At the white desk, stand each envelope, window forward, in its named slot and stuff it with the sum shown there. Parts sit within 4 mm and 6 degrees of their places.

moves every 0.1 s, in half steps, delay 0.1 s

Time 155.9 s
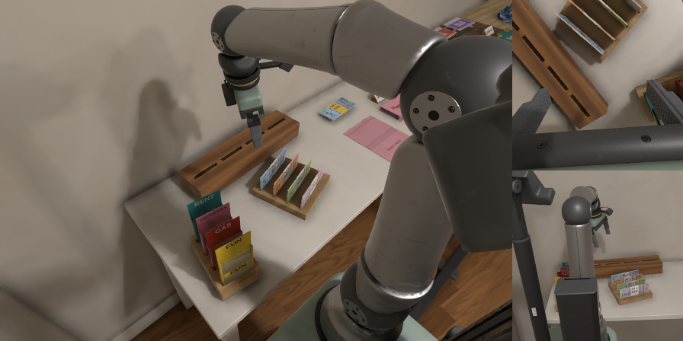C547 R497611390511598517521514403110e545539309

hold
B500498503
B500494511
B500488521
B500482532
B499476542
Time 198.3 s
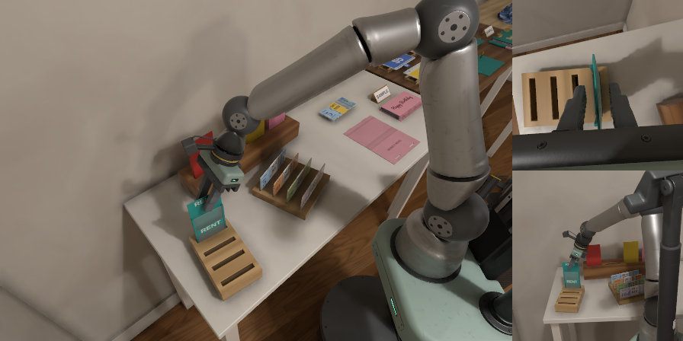C547 R468643357460588474446500584026e572550376

hold
hold
hold
R500500500500500500474
hold
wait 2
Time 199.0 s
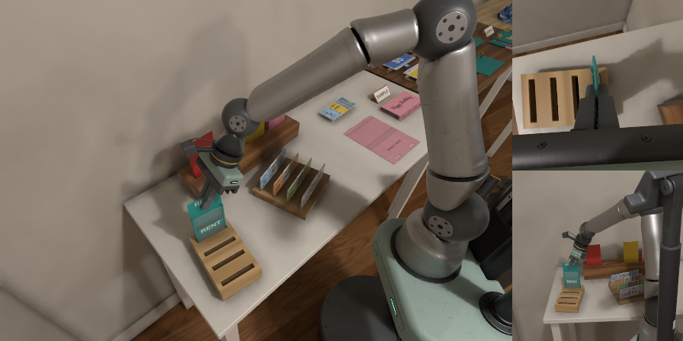C547 R468643357460588474446500584001e572550376

hold
hold
R500478500
R500454500e518492498
R500438500e522490497
R501436504
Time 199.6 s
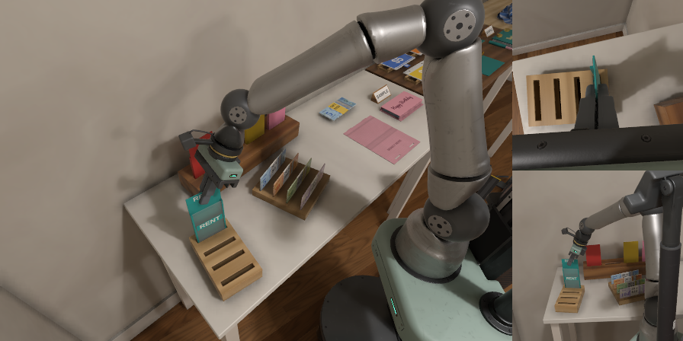C547 R468635357460588474446500584001e575549375

R507444508507494502500
R515454520513484506500
R530466538525472512500
R545474556538460517500
R556480570546446516500
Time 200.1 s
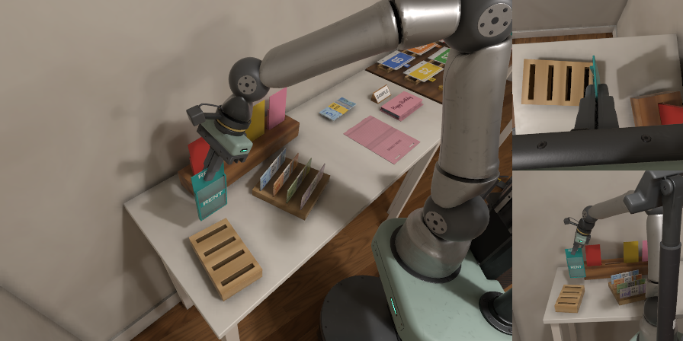C547 R475623365456588483431479569001e586544369

R562486580553438513500e556480447
R562492582556436510500e543482434
R557494578556434504500e525486432
R549498580556432497500e508492444
R539498575554432492500e502498468
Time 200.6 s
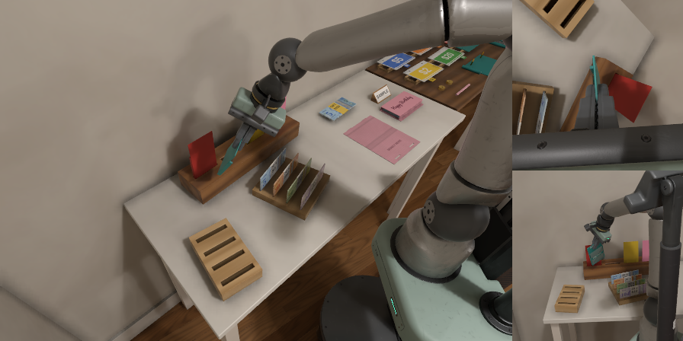C547 R489620385455589500411455508001e596540356

R529500572552432486500e507502519
R518500570550430480500e511506562
R506500568547430475500
R496502561543430470500
R489504559539430467500
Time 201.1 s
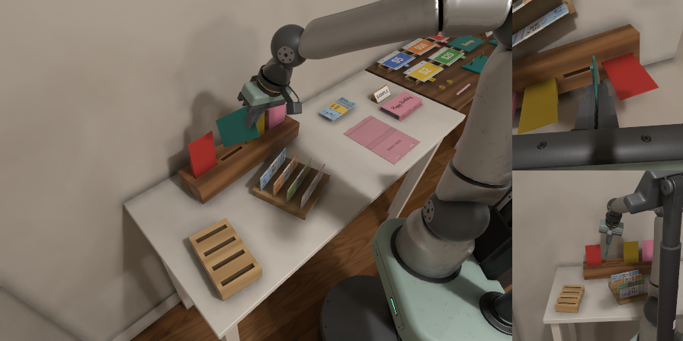C547 R494621405467593517431488429001e597543369

R484504556536432462500
R479506550532432457500
R478506546527432455500e439542570
R477506544519432451500e430548560
R475506538513434447500
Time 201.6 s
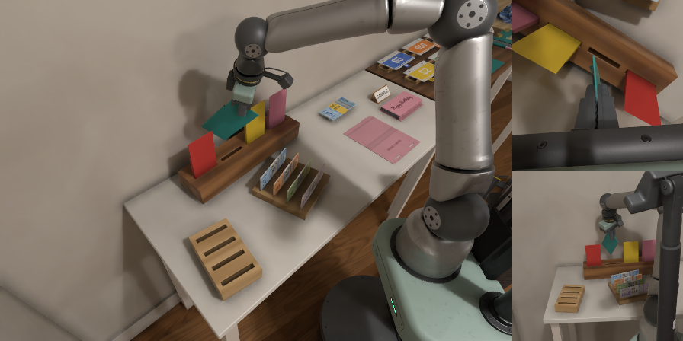C547 R489622419492596528494527404001e582554390

R475508532508434444500
R476508527504436444500
R478508522499440443500
R482506515494446445500
R488504508493460456500
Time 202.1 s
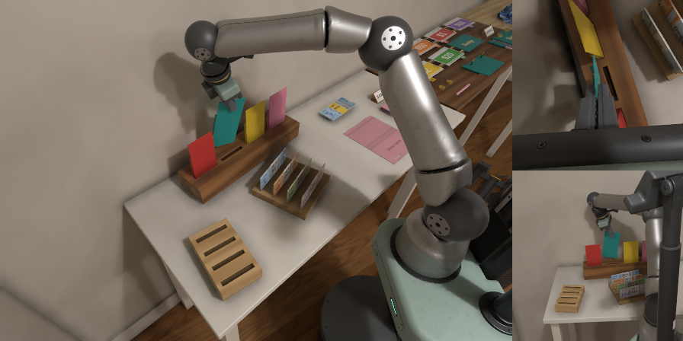C547 R483624426522592533556516418001e562568398

R493504505493472468500
R496500501496486482500
R498500501
hold
hold
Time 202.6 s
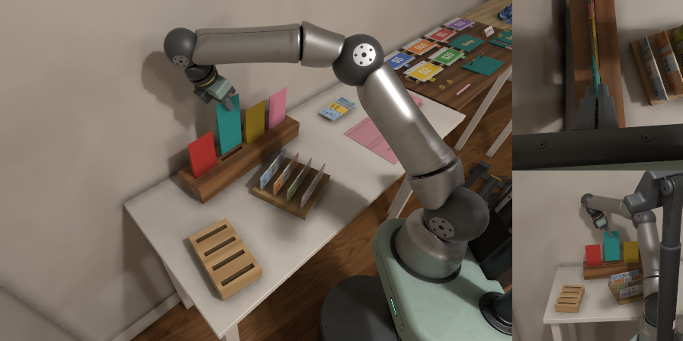C547 R481624427534588534571500429001e551576398

R500516500501500502500
R500530500
R500534500
R500532500
R500538500e499504504
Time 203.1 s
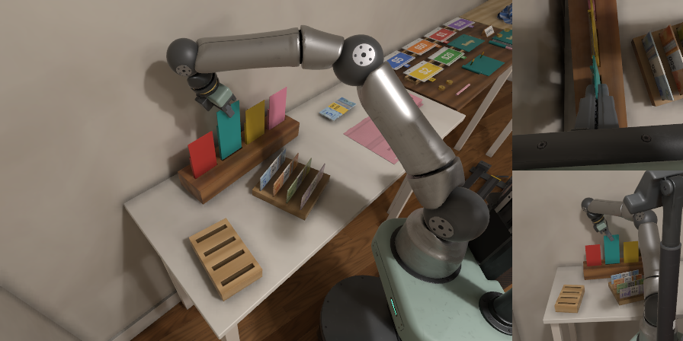C547 R481631427534588534571500429001e551577400

R500548500
R500548500
R501538502
R500520500
hold
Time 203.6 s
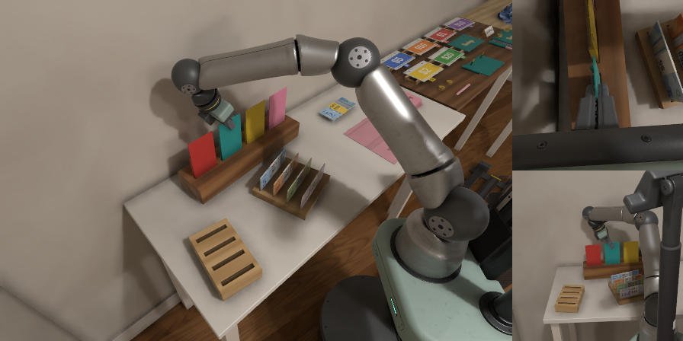C547 R481642427534588534571500429001e551579402

hold
R500500500500500500525
hold
hold
hold
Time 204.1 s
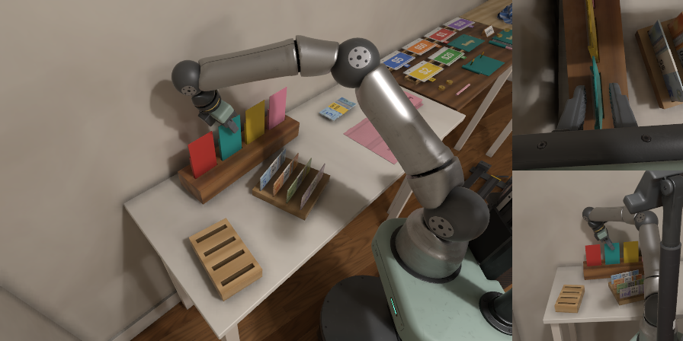C547 R481642427534588534571500429026e551579402

hold
hold
hold
R500492500e499490498
R500476500e499476498
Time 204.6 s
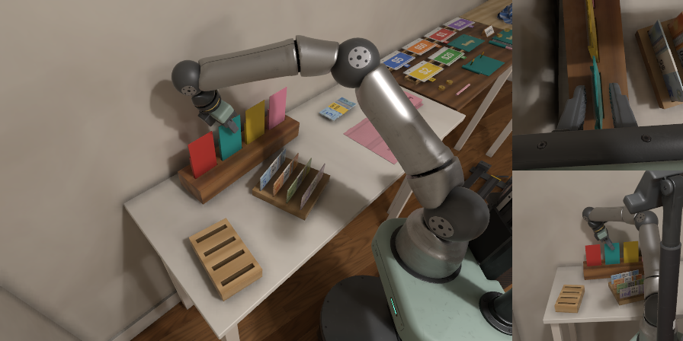C547 R481641427534588534571500429026e551579401

R499462498e499464498
R500452500e499458498
R500452500e500458500
R500456500e500458500
R500460500e500458500
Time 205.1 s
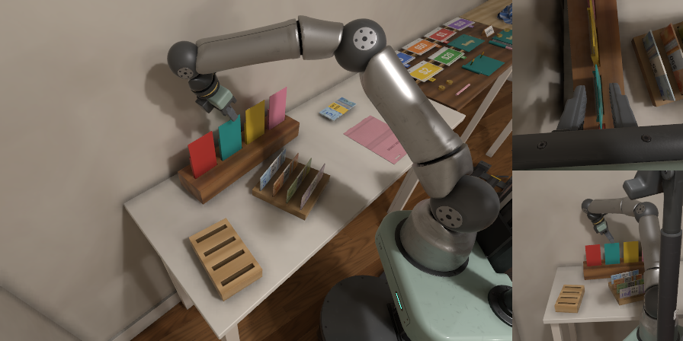C547 R481629427534588534571500429026e551567401

R500460500e500460500
R500462500e500462500
R500464500e500462500
R500468500e499462503
R500478500e499470503
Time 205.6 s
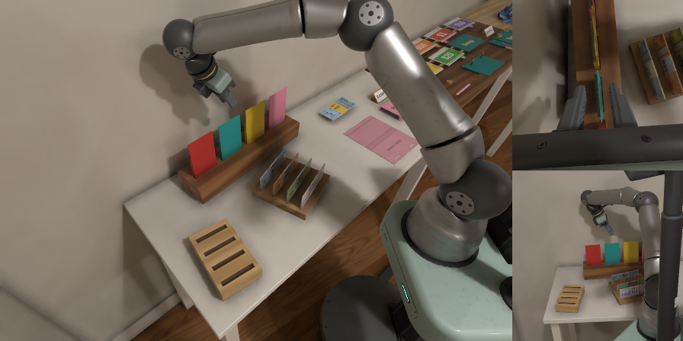C547 R481619427534588534571500429026e551559401

Re499486503
hold
hold
hold
hold
B499499500
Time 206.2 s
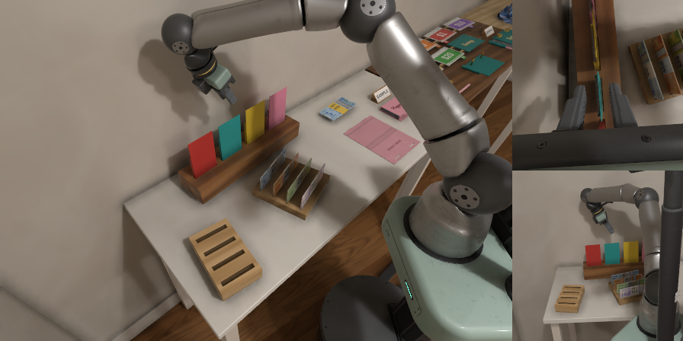C547 R481617427534588534571500429026e551555402

B493493500
B482485500
B471476500
R503498501 B463469500
B457465500
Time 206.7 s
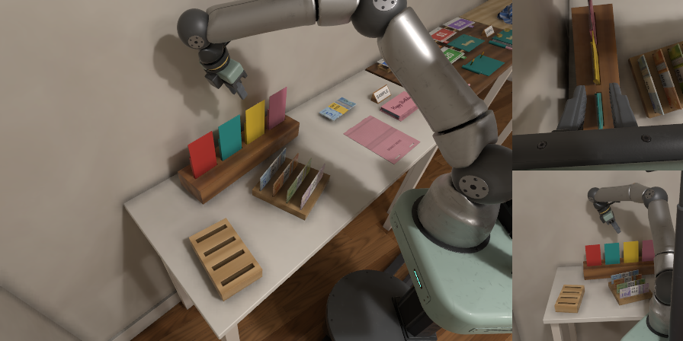C547 R492617437534588534571500429026e562555411

B454462500
B454461500
B456463500
B461467500
B468472500
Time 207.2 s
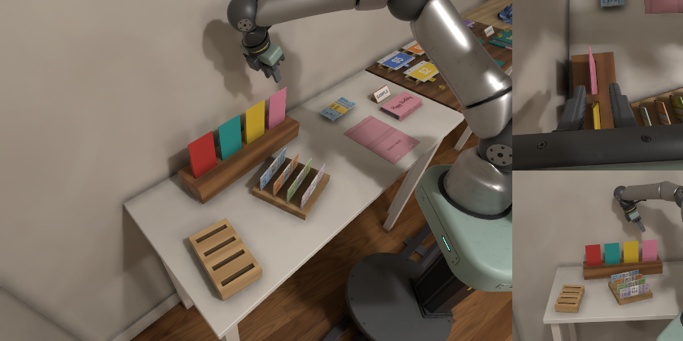C547 R515617456534588534571500429026e582555429

B476480500
B486489500
hold
hold
hold
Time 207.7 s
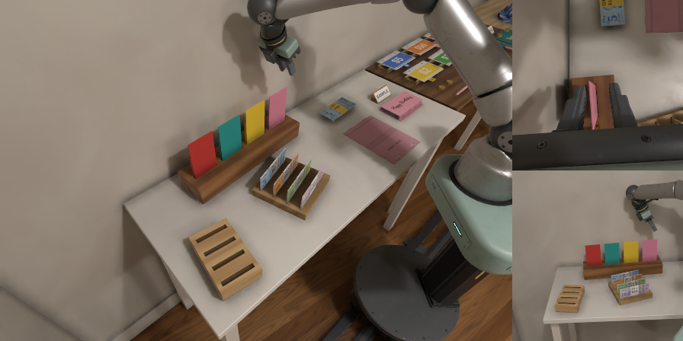C547 R523617463534588534571500429026e593555438

hold
hold
hold
R505510490498496513500
R510524480498492530500
R520534466494488544500
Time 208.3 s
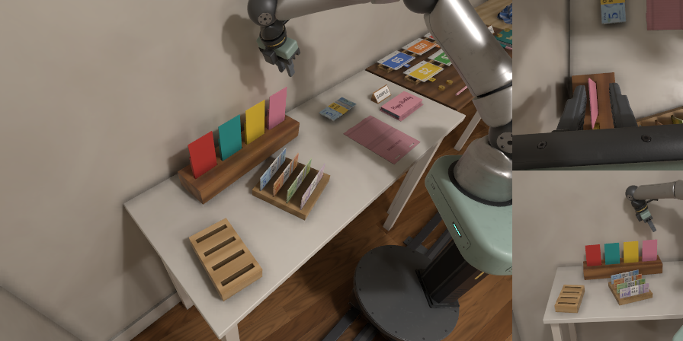C547 R523619462527590534572505431026e600551440

R525546451489482555500
R537558434482480559500
R545566421473480558500
R550570413465478546500
R556570411459478533500
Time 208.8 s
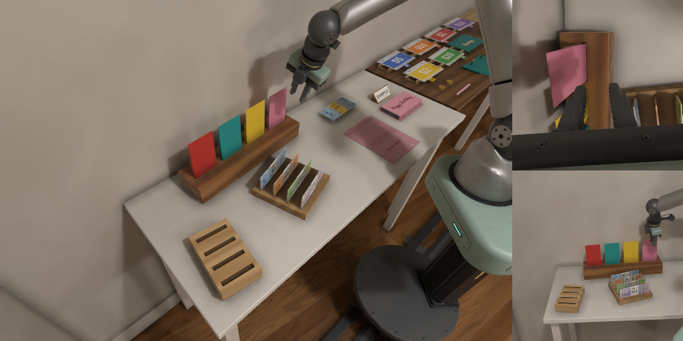C547 R532632448479595523573531439026e627541444

R560568410452480519500
R563564413447480506500
R556558423450480496500
R549548434454482490500
R538534451464486489500
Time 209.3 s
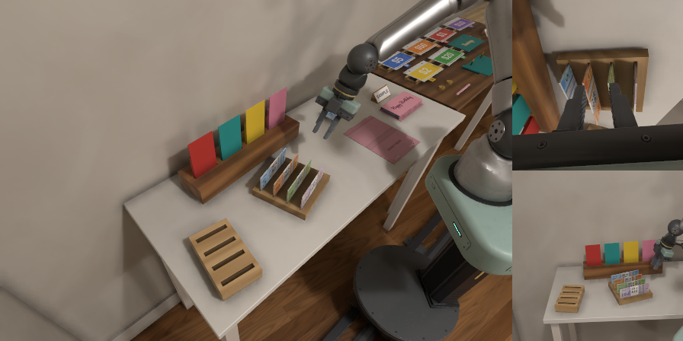C547 R549652422466590472581513443026e649565465

R525520468478490491500
R511510483490494495500
hold
hold
R501500502
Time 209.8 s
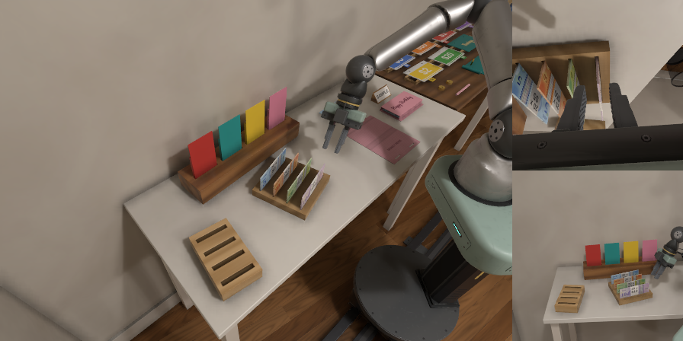C547 R554655416473586457585500447026e650573469

R500502500
R495516491
R490532482
R486542477
R484546478
R486542479
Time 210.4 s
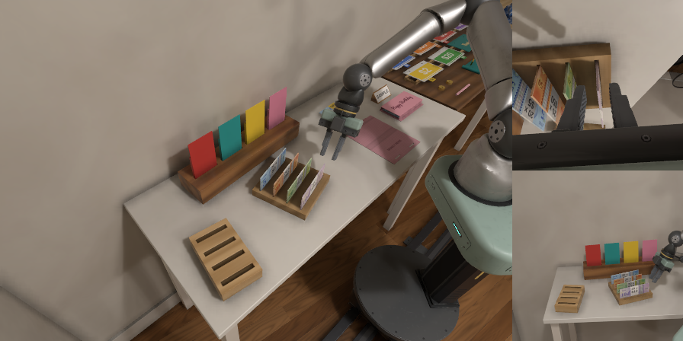C547 R551663412473586457585500447026e642574469

R490530484
R495514491
R499504498499500498500
hold
hold
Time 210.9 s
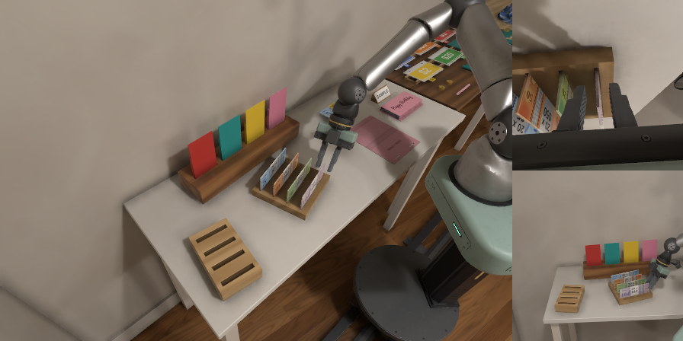C547 R550668410474586457585499447026e637576470

R500500500500500500474
hold
hold
hold
hold
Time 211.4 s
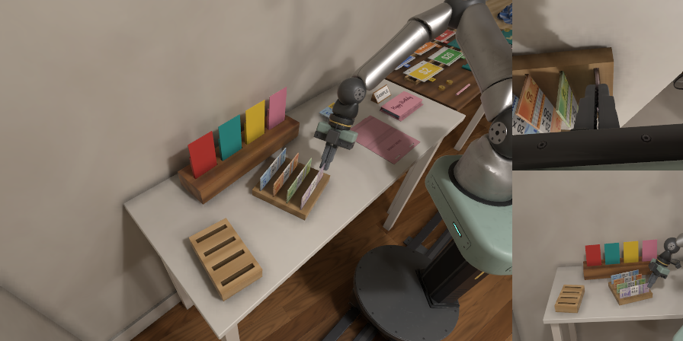C547 R550668410474586457585499447002e637576470

hold
R500478500
R500454500
R497436499497504499500
R492426496495510498500
R478414491490530489500
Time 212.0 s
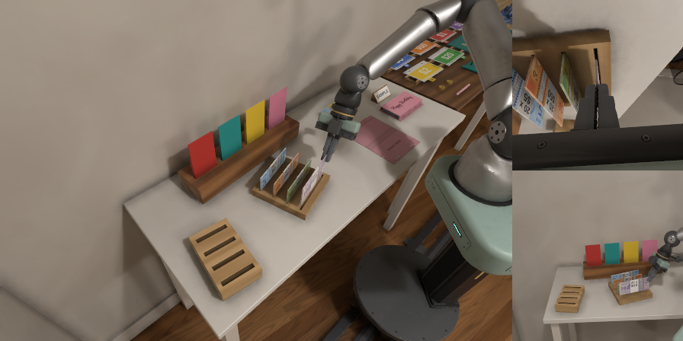C547 R549655409473586457583498444002e642570467

R463408485482550479500
R450412483476562472500
R442418484472570469500
R436424486470574468500
R434432487470574468500
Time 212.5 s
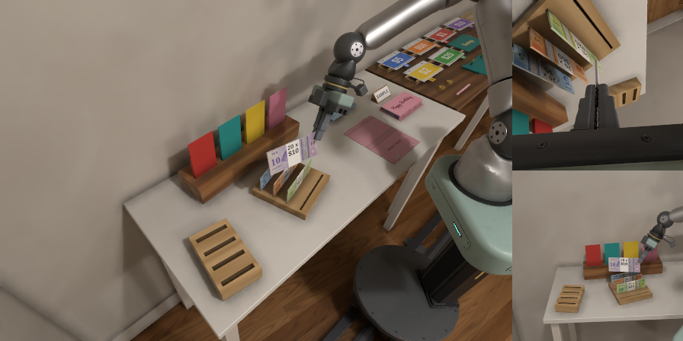C547 R537633406470584456540469414002e637556459

R433440489468574469500
R433444491468574469500
R433444491467574467500
R432446492465572468500
R432448492464572468500
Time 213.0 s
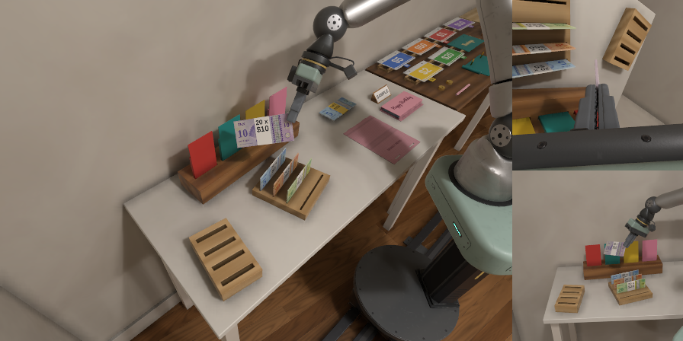C547 R518617403463581454465442426002e626542445

R432450494463572466500
R432452492462570464500
R430454494462570464500
R429456497461570467500
R428458495461568467500
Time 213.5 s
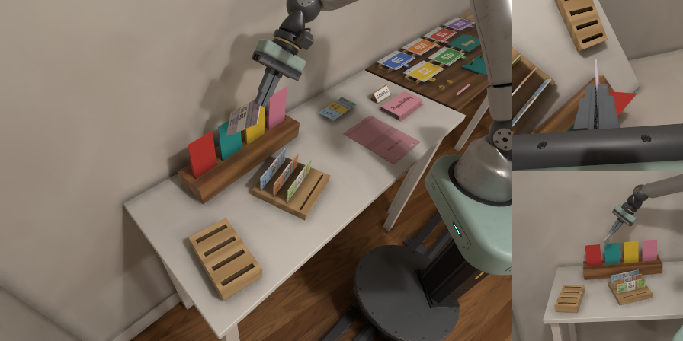C547 R497602401457577452413451498002e611537431

R427460498458568466500
R427462498458566466500e449518482
R434468499462560469500e453528497
R443474501465552472500e458530502
R458478500473540478500e467524503
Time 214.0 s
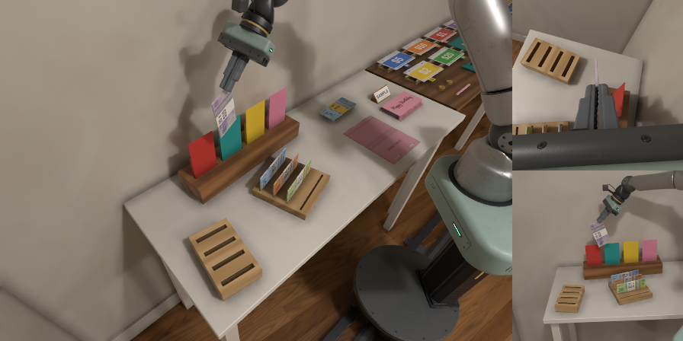C547 R479592400453573451421490561002e597543427

R470486500482528485500e478518503
R485494499492514494500e491510503
R496498499497504499500
hold
hold
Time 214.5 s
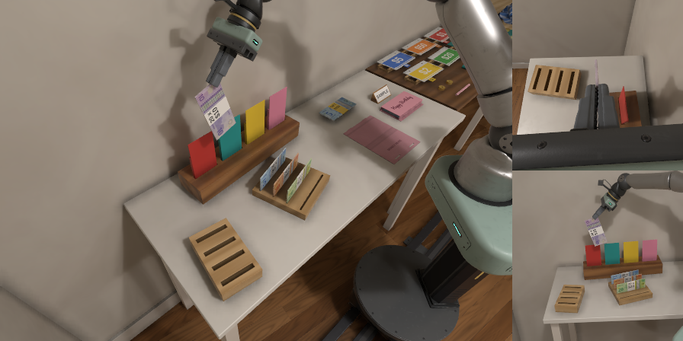C547 R475590400451572451429500571002e594545428

R477498512
R451496523499500503500e453548510
R435500527
R435504527
R445514517500500500500e435566484
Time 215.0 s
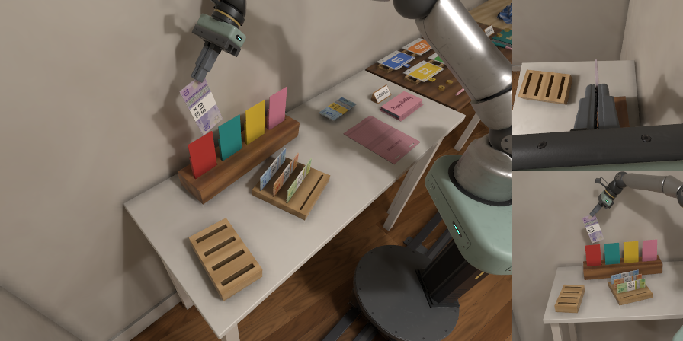C547 R462590406451571450429500571002e581557427

R455526509e449558486
R472534499502500499500e471534489
R488540485504500499500e490512497
R502546480
R509550484
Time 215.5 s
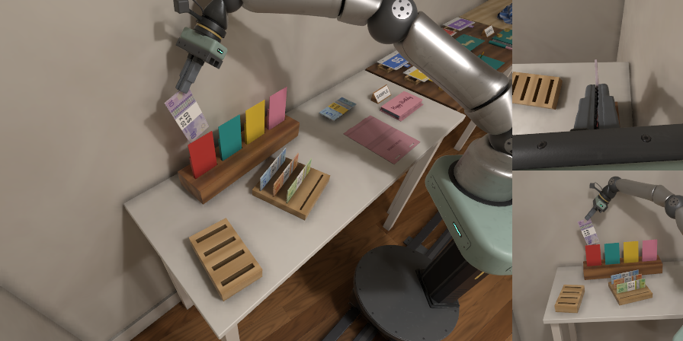C547 R456600404452573451429500571002e574566426

R509546490498500501500
R506540500495500504500
R510532509489500510500
R516522516486500515500
R520514521482500517500
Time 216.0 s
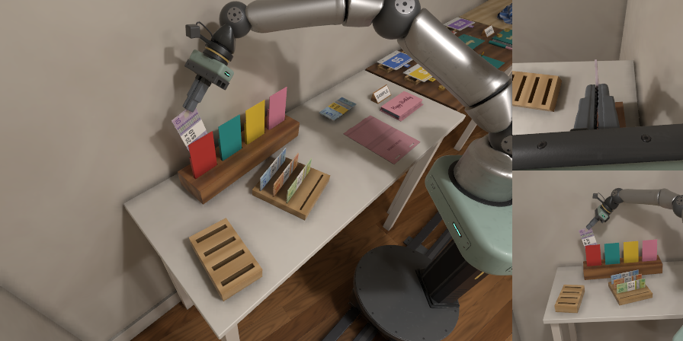C547 R459610405447566447429500571002e581567436

R520514521481500517500
R518528521484500516500
R517542518489500512500e526534544
R510558511492500507500e513536531
R507568508495500504500
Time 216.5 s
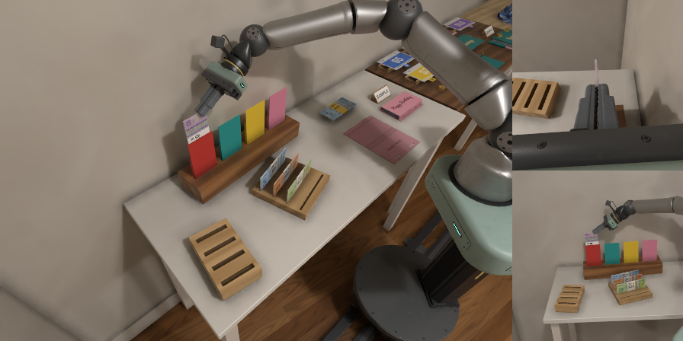C547 R463620410439551439429500571002e588576449

R503568503
R501556502
R500532500
hold
hold
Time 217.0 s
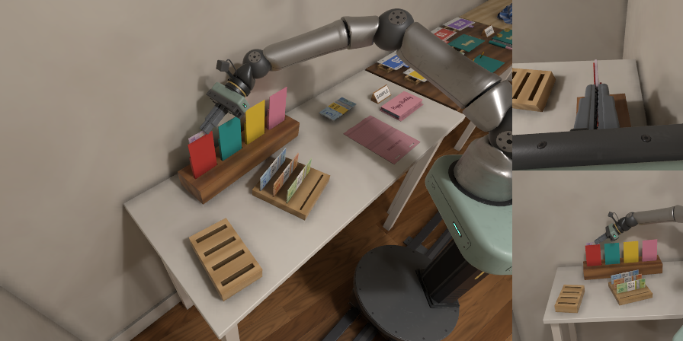C547 R464632410439550439429500571002e588583452

R500500500
hold
hold
R498500501
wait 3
R500500500500500500524
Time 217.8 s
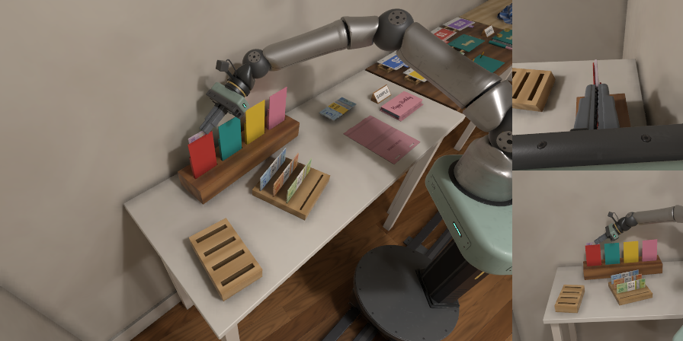C547 R463632410439550439429500571002e588583452

hold
hold
hold
hold
hold
R508482504
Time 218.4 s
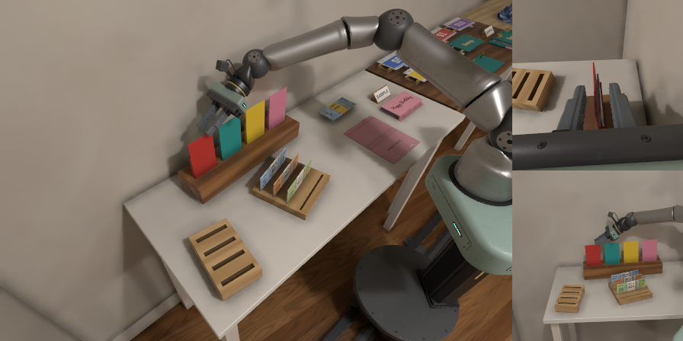C547 R463632410439550439429500571026e587583451

R517464511503496503500
R528466514514488510500
R540480512527478518500
R556498510542466530500
R567514511553456537500
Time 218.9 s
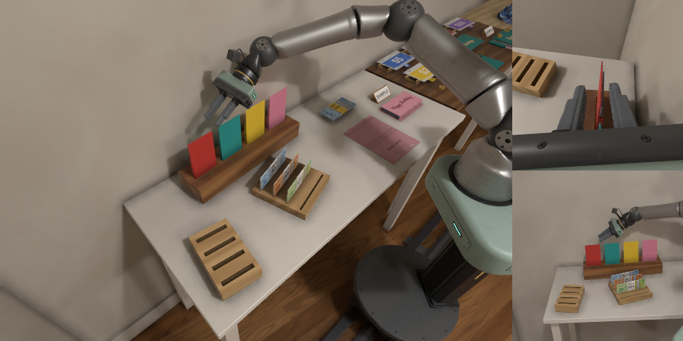C547 R473626413441554440421476556026e596577455

R571522509556450540500
R572526507559446541500
R573532509557442542500
R572534507556440540500
R572534507554440539500
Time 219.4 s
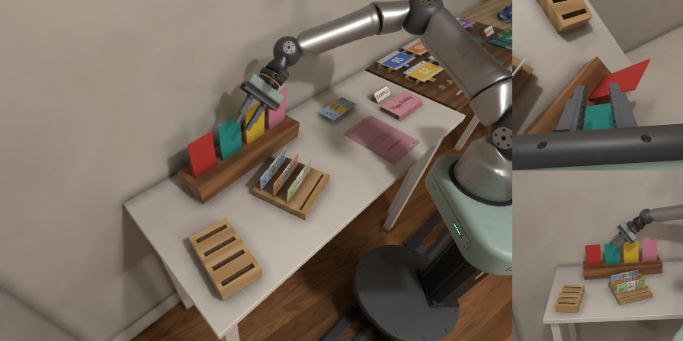C547 R491633416448563443425434495026e608577462

R572534505551438537500
R570536507551436537500e547528526
R570536507550434535500e544516518
R572536507548432534500e543504513
R572536505546430535500e541496509
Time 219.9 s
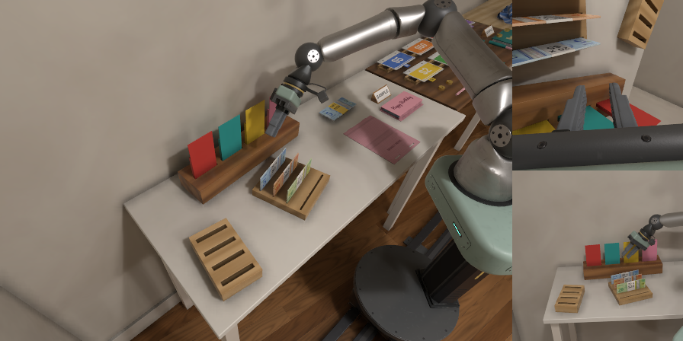C547 R511643417456573448476435428026e621581469

R570538506543430534500e541494507
R570538506543428534500e537490504
R572538505541426532500e539490503
R572538505538426531500e537492502
R566534507535430528500e535504505
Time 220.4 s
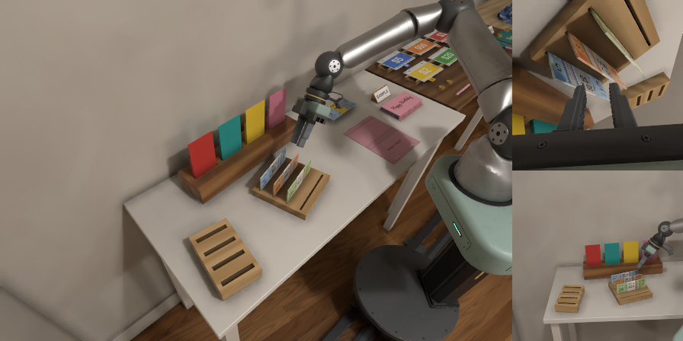C547 R531653419466581452549472417026e633579470

R557528506531436523500e528496501
R544522504523450517500e521492499
R530516502514466510500e513500502
R515508501506484504500
hold
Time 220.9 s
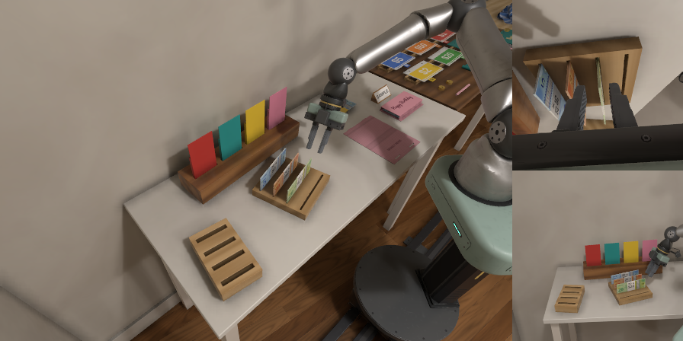C547 R543659420473586456585499447026e640579471

R500500500500500500500
hold
R497502499
R495512493
R494522489
R490530484
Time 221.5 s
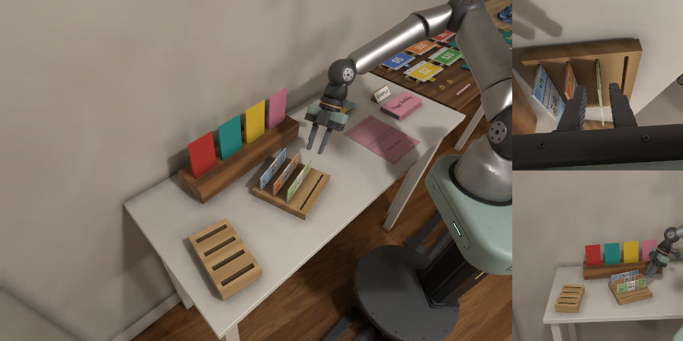C547 R543661419473586456585500447026e639580471

R490534482e469498496
R490528484e470488491
R494520489e476486491
R497510497
hold
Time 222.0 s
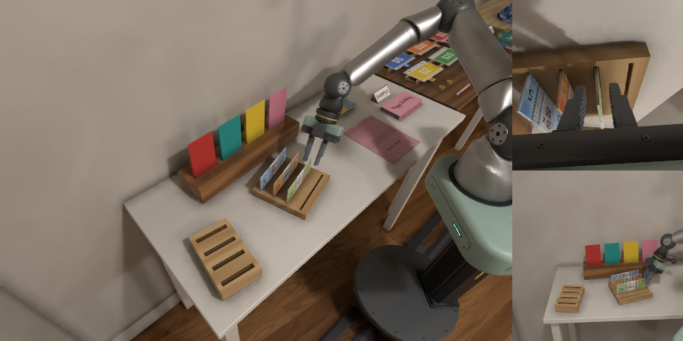C547 R540668416473586456585500447026e633579470

R500500500
hold
R500500500500498500474
hold
hold
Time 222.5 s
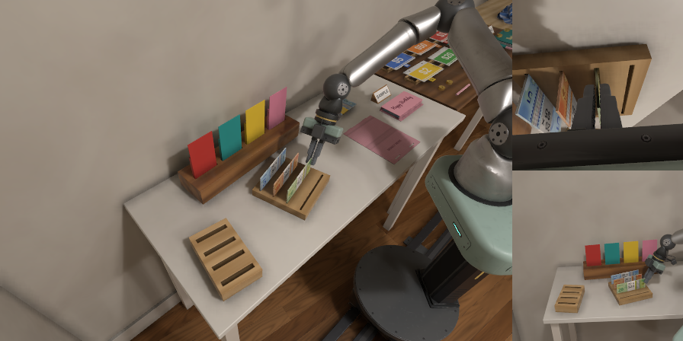C547 R540668416473586456585500448002e632579470

hold
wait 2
R500478500
R500454500500502500500
R500436500499504498500
R499426503497510497500
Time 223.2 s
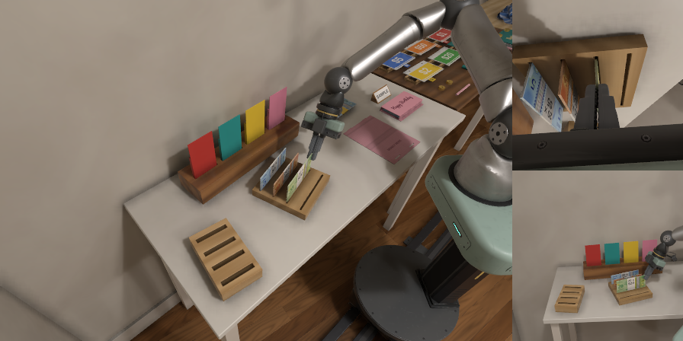C547 R540660416473586457584499446002e635574469

R500416513490528489500
R500410519482548479500
R497408527476562472500
R495412529472570469500
R494418532470572468500
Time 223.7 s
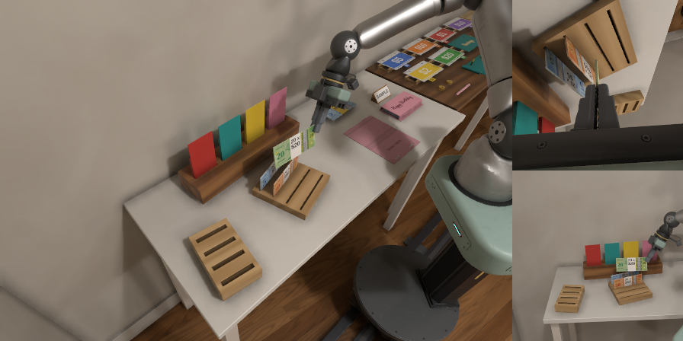C547 R540635421469584456548473416002e643558461

R494426532470572468500
R493430534469572466500
R491432535467572467500
R491438535467572467500
R490440537467572467500
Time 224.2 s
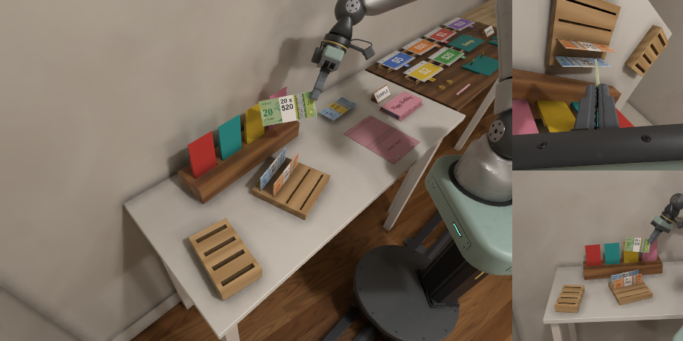C547 R538616431464581454474444422002e646544450

R489442536467570467500
R490446537465568466500
R488452538463568466500
R488456538463570466500
R488460538463570466500
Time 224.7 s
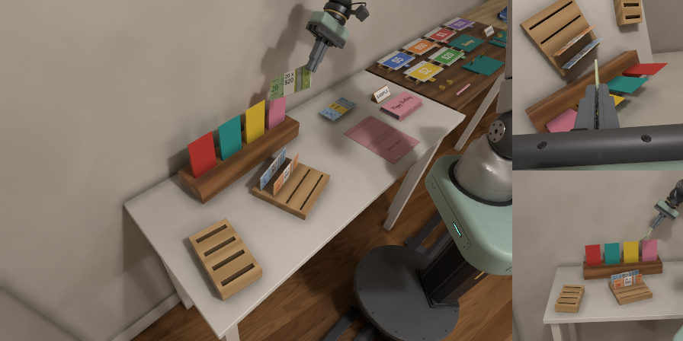C547 R535601441459578453419445480002e643536441

R488466540463568466500
R488472540460566465500
R488474540460566465500
R490478537461562467500
R490482533464556470500
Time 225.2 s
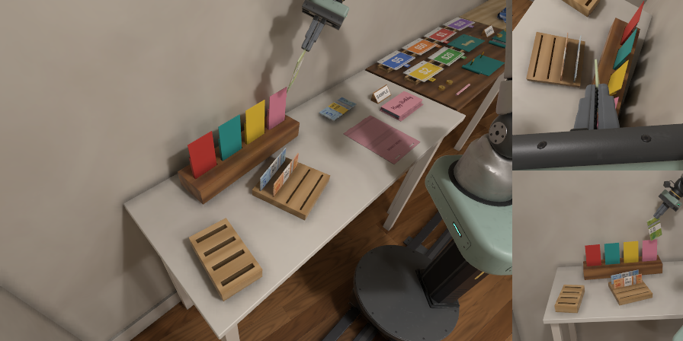C547 R532593452454575452416480550002e637534438

R492486526471544476500
R494490519480530484500
R497496510491516493500
hold
R502500499
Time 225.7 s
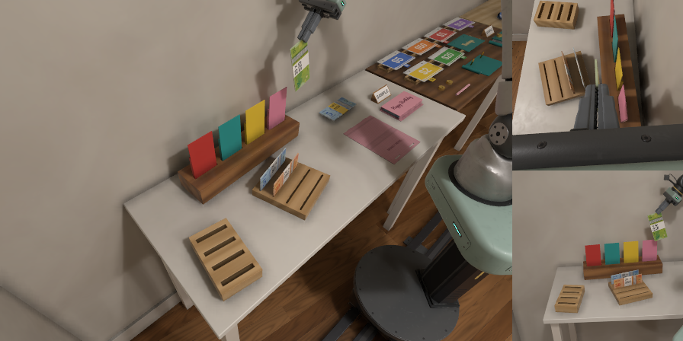C547 R530591456452573452429500571002e635534438

hold
hold
hold
R474498511
R446496523498498501500e461540541
R433500527e449550547
